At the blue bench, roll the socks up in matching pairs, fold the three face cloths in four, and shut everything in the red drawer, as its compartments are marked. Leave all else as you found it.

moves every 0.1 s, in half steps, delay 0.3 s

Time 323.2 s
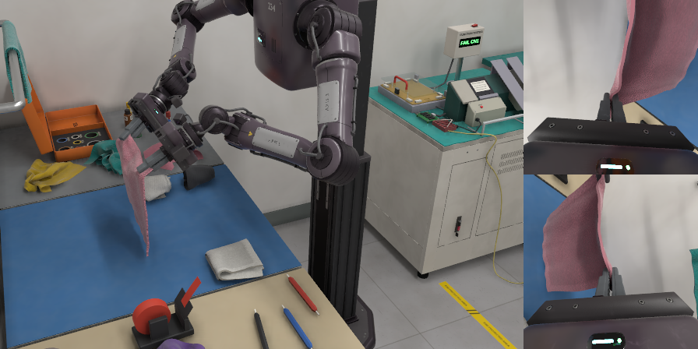C530 R410672593445542428457412481004e443623719 L430671551420547463543588520003e542648523

E500546
hold
hold
hold
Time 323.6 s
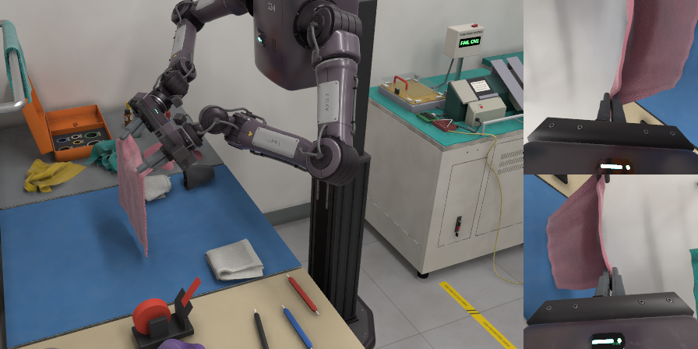C530 R410671593445542428457412481004e444623719 L430671551420547463543588520003e542648523

hold
hold
hold
hold
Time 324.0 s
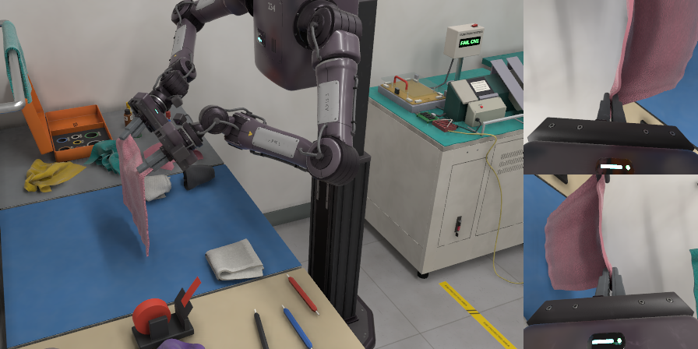C530 R410672593445542428457412481004e444623719 L430671551420547463543588520003e542648523

hold
hold
hold
hold
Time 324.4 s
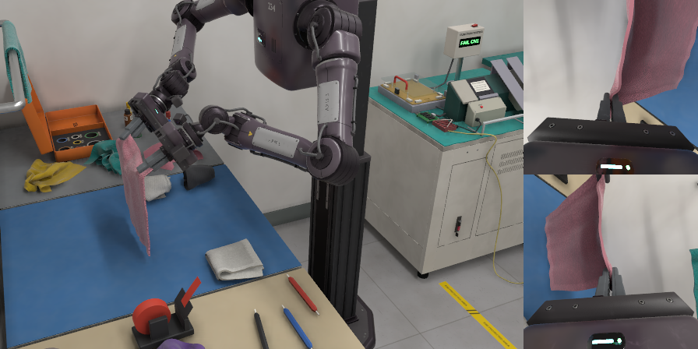C530 R410671593445542428457412481004e444623719 L430671551420547463543588520003e542648523

hold
hold
hold
hold
